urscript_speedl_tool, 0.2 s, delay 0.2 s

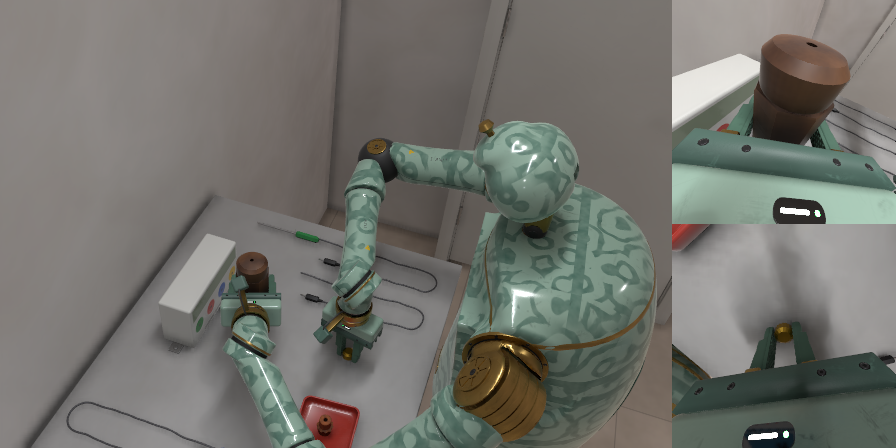R 97 1184 868, 0 100 0, -87 0 50, 23. L -101 1081 955, -5 27 96, 100 0 6, 62. Base. Camera 1199, 4 69 72, 100 -6 0

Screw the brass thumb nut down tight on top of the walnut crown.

speedl(in_tool([0.016, 0.024, -0.216, -0.01, 0.01, -0.42]), a=5) # right
rq_move(255) # right
speedl(in_tool([-0.080, 0.002, 0.021, 0.00, 0.00, 0.00]), a=5) # left
rq_move(134) # left
set_base([0.000, 0.000, 0.00])
